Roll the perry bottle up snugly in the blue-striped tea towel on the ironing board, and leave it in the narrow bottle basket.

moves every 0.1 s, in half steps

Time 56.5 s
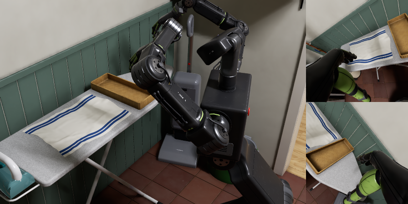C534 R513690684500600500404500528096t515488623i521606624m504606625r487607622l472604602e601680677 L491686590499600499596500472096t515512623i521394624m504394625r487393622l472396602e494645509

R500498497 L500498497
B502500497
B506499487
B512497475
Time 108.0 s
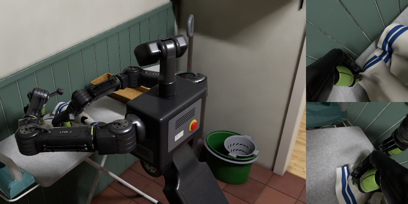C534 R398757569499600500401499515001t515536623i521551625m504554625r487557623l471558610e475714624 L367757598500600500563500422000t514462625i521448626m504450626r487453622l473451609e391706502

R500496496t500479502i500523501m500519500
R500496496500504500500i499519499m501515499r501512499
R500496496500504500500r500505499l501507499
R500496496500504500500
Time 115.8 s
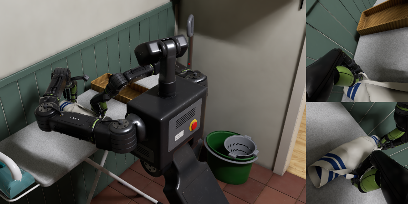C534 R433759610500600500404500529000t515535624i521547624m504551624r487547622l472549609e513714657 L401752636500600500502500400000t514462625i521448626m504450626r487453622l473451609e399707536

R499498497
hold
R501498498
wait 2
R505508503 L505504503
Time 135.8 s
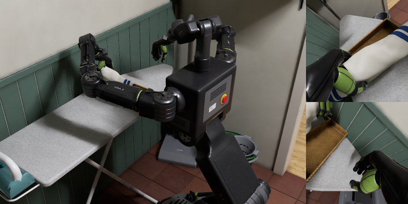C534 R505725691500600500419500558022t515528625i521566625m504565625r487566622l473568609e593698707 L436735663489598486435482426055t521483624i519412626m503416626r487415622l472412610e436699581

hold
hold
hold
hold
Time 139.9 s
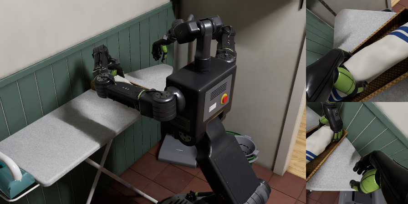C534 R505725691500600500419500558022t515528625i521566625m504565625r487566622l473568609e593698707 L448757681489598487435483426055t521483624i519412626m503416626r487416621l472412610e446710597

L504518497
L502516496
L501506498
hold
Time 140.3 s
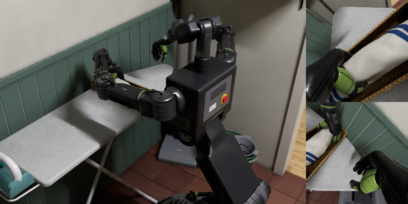C534 R505725691500600500419500558022t515528625i521566625m504565625r487566622l473568609e593698707 L448761681489599487435483426054t521483624i519412626m503416626r487415622l472412610e446712597

hold
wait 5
L500500496t500456485
Lt498463490i501515500m501517497r500504500l500498499
Lt496487499i501505500m501504499r500497500l500495498
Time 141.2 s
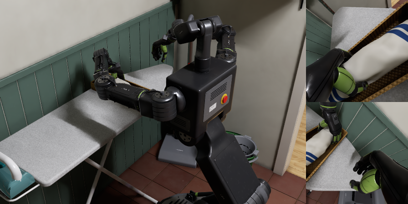C534 R505725691500600500419500558022t515528625i521566625m504565625r487566622l473568609e593698707 L448762681489599487435483426054t521483624i519412626m503416626r487415622l472412610e447712597

Lt494511501i502496500m501493499r500491500l500493497
Lt494517500i502494500m501490499r500490500
Lt495519499i501494500m501489499l499492497
Lt499511499m500494500l499494498
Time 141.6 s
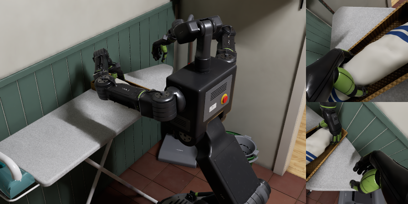C534 R505725691500600500419500558022t515528625i521566625m504565625r487566622l473568609e593698708 L448762681489599487435483426077t515499625i521406626m504408625r487405622l473408608e446712597

Lt500503500i500499500m500496500l499496499
Lm500496500
L504480500501496498500e499484502
L507454504504490497500
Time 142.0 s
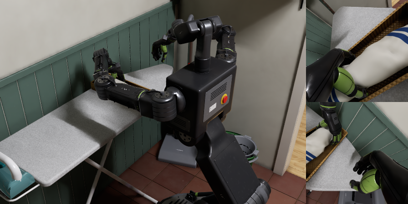C534 R505725691500600500419500558022t515528625i521566625m504565625r487566622l473568609e593698707 L448761681489599487436483425080t515501625i521405626m504406626r487405622l472406607e446711597

L508436506505486498500t500499500m500499500r500506500l500503501
L507434504505486498500t500492501i500503501m500504500
L505436498506486497500t501484501i500508501m500507500
L503438490506484497500t500502500i500499500m500500499r500496500l499496498
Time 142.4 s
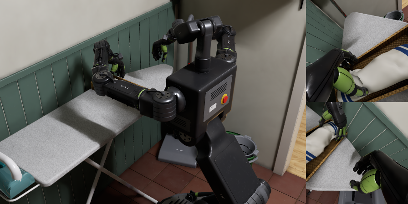C534 R506725691500600500419500558022t515528625i521566625m504565625r487566622l473568609e593698707 L450749683492599490443487419075t515497625i521407626m504407626r487410622l473411609e444705595

L501436467506484497500t500507499i500497499m500497500l499493497
L500436439506484497500e457474430
L498438418506486497500
L497446406505486496500
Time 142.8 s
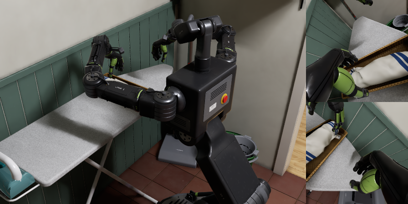C534 R505725691500600500419500558022t515528625i521566625m504565625r487566622l473568609e593698708 L450734671495600495454493411080t515500625i521406626m504406625r487406622l473408608e435700580

L496450403505486496500
L495452401505488496500
L495452401505488496500
L494452402505486496500e488486406
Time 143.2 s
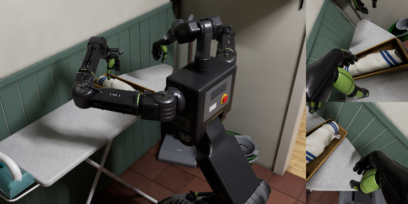C534 R505725691500600500419500558022t515528625i521566625m504565625r487566622l473568609e594698707 L449723650498600499463498407080t515500625i521406626m504406625r487406622l473408608e429698558

L497466431504490497500e495488432
L500486470e499492475
Le500500500
hold
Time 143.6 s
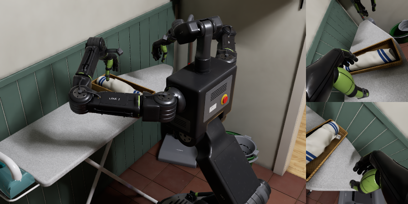C534 R505725691500600500419500558022t515528625i521566625m504565625r487566622l473568609e593698707 L448719642499600501468500405080t515500625i521406626m504406625r487406622l473408608e428696549

hold
L502498496
hold
hold
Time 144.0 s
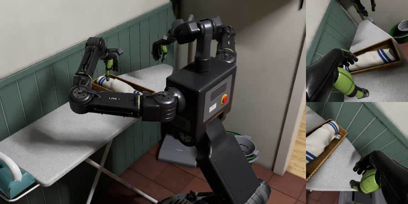C534 R505725691500600500419500558022t515528625i521566625m504565625r487566622l473568609e593698707 L448719642500600500467500405080t515500625i521406626m504406625r487406622l473408608e428696549

hold
hold
hold
hold
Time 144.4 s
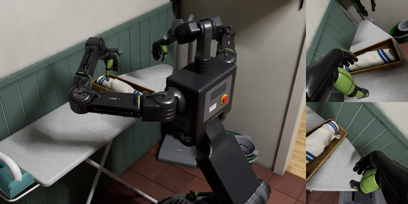C534 R505725691500600500419500558022t515528625i521566625m504565625r487566622l473568609e593698707 L448719642500600500467500405080t515500625i521406626m504406625r487406622l473408608e428696549

hold
hold
hold
hold
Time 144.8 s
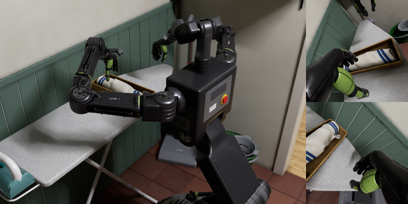C534 R505725691500600500419500558022t515528625i521566625m504565625r487566622l473568609e593698707 L448719642500600500467500405080t515500625i521406626m504406625r487406622l473408608e428696549

done
